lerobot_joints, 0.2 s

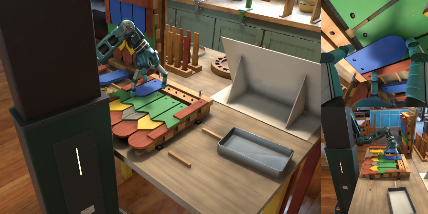R joints 85 12 105 -33 -88 -128, 55 -419 82, 1 -10 -100, 80 60 -5, 121, tips 0 -61 151, 76 44 151, -50 29 153. Torso joints 731. Base. Camera -799 214 633, 66 -54 -53, -63 -78 1
{"j1.pos": 85.4, "j2.pos": 12.3, "j3.pos": 104.9, "j4.pos": -32.6, "j5.pos": -87.7, "j6.pos": -128.4, "grip.pos": 82, "thumb_x.pos": 0.0, "thumb_y.pos": -61.2, "thumb_z.pos": 150.6, "index_x.pos": 76.1, "index_y.pos": 43.9, "index_z.pos": 151.5, "middle_x.pos": -50.2, "middle_y.pos": 29.0, "middle_z.pos": 152.6, "t1.pos": 730.5, "forward.pos": 0.0, "left.pos": 0.0, "turn_left.pos": 0.0}

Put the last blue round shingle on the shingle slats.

{"j1.pos": 85.3, "j2.pos": 15.4, "j3.pos": 101.6, "j4.pos": -32.7, "j5.pos": -90.5, "j6.pos": -130.1, "grip.pos": 71, "thumb_x.pos": 0.0, "thumb_y.pos": -61.3, "thumb_z.pos": 150.5, "index_x.pos": 64.7, "index_y.pos": 37.5, "index_z.pos": 155.8, "middle_x.pos": -50.4, "middle_y.pos": 29.7, "middle_z.pos": 153.1, "t1.pos": 730.5, "forward.pos": 0.0, "left.pos": 0.0, "turn_left.pos": 0.0}
